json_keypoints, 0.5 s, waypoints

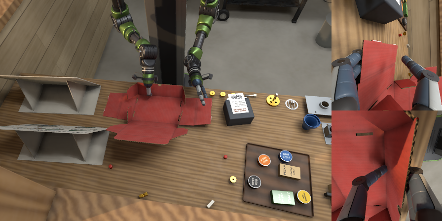R 435 -47 20, 10 0 -99, -99 0 -10, 0, tips 0 -6 144, 12 9 146, -12 7 146. L 503 239 58, 81 37 -46, 55 -19 81, 66, tips 0 42 145, 12 -41 146, -12 -41 146. Base. Camera 1144 141 1057, -50 -8 -86, -8 100 -4
{"right": {"points": [422.7, -47.5, 139.8, 444.7, -47.0, 21.4, 424.8, -46.9, 19.4], "thumb": [0.0, -6.0, 144.1], "index": [11.5, 9.2, 145.8], "middle": [-11.5, 7.5, 145.7]}, "left": {"points": [406.5, 194.6, 113.1, 527.3, 230.4, 93.1, 479.7, 247.2, 22.9], "thumb": [0.0, 42.4, 145.4], "index": [11.5, -41.3, 146.5], "middle": [-11.5, -41.0, 146.1]}, "base": [0.0, 0.0, 0.000]}

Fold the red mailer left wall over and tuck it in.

{"right": {"points": [415.0, -47.3, 130.9, 441.5, -47.3, 13.4, 421.7, -47.3, 10.6], "thumb": [0.0, 12.1, 134.1], "index": [11.5, -8.7, 136.9], "middle": [-11.5, -10.1, 136.1]}, "left": {"points": [404.0, 173.4, 145.3, 526.9, 205.7, 134.7, 482.6, 237.7, 68.2], "thumb": [0.0, 42.9, 145.3], "index": [11.5, -40.8, 146.5], "middle": [-11.5, -40.8, 147.1]}, "base": [-0.1, 0.0, 0.000]}
